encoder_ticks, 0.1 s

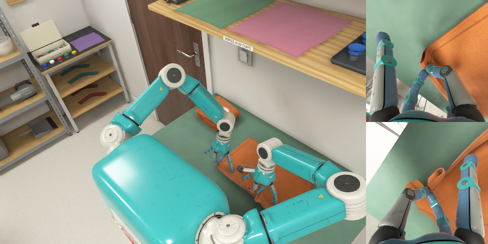R joints 93 54 -89 119 105 -74 84, 342 -155 902, -20 3 -98, 98 -8 -20, 0, tips 0 -5 123, 81 0 120, 0 7 123, -75 0 122. L joints 115 27 -124 97 -45 51 59, 378 89 850, -26 3 -97, 97 1 -26, 0, tips 0 7 123, 81 0 120, 0 -6 123, -81 0 120. Torso joints 404. Base. Camera -205 -507 1895, 43 59 -68, 72 -68 -14
3103,2666,1030,3405,3241,1207,3001,0,0,-5,123,81,0,120,0,7,123,-75,0,122,3354,2360,638,3157,1541,2632,2725,0,0,7,123,81,0,120,0,-6,123,-81,0,120,404,0,0,2048

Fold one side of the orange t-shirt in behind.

3105,2654,1034,3331,3284,1180,2936,0,0,25,96,85,0,117,0,-33,81,-75,0,122,3333,2356,651,3106,1567,2683,2699,0,0,-25,96,85,0,117,0,33,81,-85,0,117,404,0,0,2048
